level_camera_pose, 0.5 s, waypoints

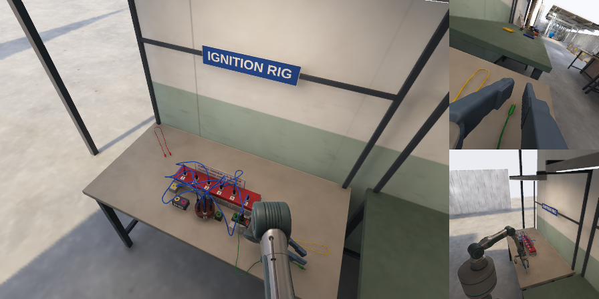R 358 1094 398, 86 34 -37, -37 -6 -93, 20. Base. Camera 1179, 1 71 70, 100 -2 0
R589774350586534463463494407020 B500500500

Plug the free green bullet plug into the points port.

R591781349587534463464492407020
